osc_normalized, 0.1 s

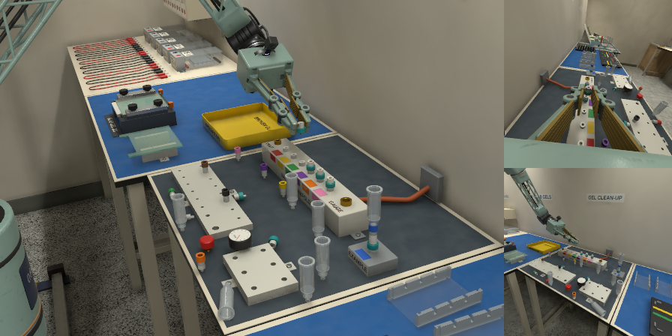R 778 -149 150, 0 -92 -38, -100 0 1, 18. Base. Camera 307 -1204 600, 29 85 -44, 93 -35 -7

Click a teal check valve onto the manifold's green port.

[-0.001, 0.000, -0.096, -0.027, -0.005, 0.003, 0.99, 0.000, 0.000, 0.000]
